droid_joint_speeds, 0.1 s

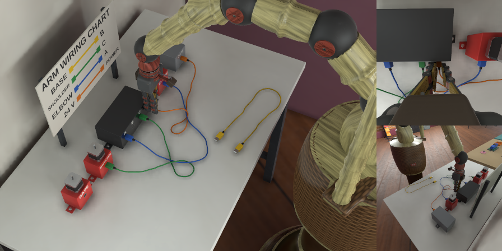R joints -21 49 28 63 0 39 -2, 686 257 875, 1 0 -100, 41 -91 1, 11. Torso joints 359. Base. Camera -297 932 2338, 46 -39 -80, -66 -75 -1

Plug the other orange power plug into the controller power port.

[0.01, 0.00, 0.00, 0.00, 0.00, 0.00, -0.02, 0.73, 0.000, 0.000, 0.000, 0.00]
